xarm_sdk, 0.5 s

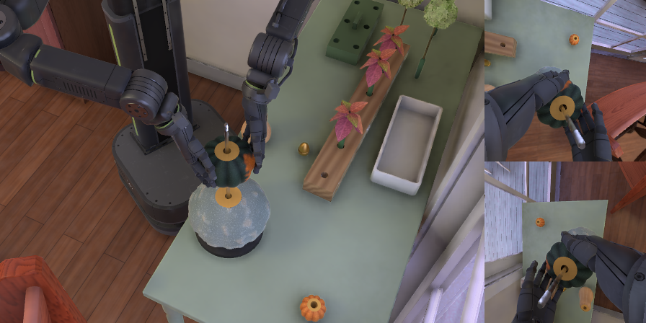R 603 -169 330, 31 88 -37, 22 -44 -87, 29, tips 50 79 70, 27 113 89, 5 126 88, -18 122 82, -40 97 77. L 609 -163 328, 0 -91 -41, -35 -38 85, 31, tips 50 -79 70, 27 -114 88, 5 -131 84, -20 -121 82, -41 -100 74. Base. Camera 1139 -499 1179, -47 33 -82, 56 83 0
right.set_servo_cartesian([603.1, -169.4, 329.9, -113.1, -19.3, -11.5])
right.set_gripper_position(302)
right.move_thumb(50.2, 78.5, 70.0)
right.move_index(27.4, 113.1, 89.3)
right.move_middle(5.2, 126.4, 88.4)
right.move_ring(-18.2, 121.9, 81.7)
right.move_little(-39.5, 97.0, 77.1)
left.set_servo_cartesian([608.8, -163.2, 328.1, 115.5, -18.9, -8.6])
left.set_gripper_position(327)
left.move_thumb(49.8, -78.6, 69.8)
left.move_index(27.2, -113.9, 87.7)
left.move_middle(4.6, -130.6, 83.8)
left.move_ring(-19.6, -121.2, 81.9)
left.move_little(-41.0, -100.2, 73.6)
base.move(0.0, 0.0, 0.0)

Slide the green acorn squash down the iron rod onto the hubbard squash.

right.set_servo_cartesian([602.2, -162.9, 249.8, -111.7, -19.1, -11.9])
right.set_gripper_position(267)
right.move_thumb(51.1, 78.2, 70.4)
right.move_index(24.4, 111.7, 89.6)
right.move_middle(5.1, 122.6, 92.2)
right.move_ring(-16.9, 119.6, 84.0)
right.move_little(-39.0, 95.8, 77.2)
left.set_servo_cartesian([606.2, -169.7, 248.0, 114.0, -18.9, -8.1])
left.set_gripper_position(305)
left.move_thumb(49.9, -78.6, 69.8)
left.move_index(27.0, -112.3, 89.2)
left.move_middle(3.6, -129.1, 85.4)
left.move_ring(-17.7, -114.4, 89.0)
left.move_little(-40.2, -100.8, 72.0)
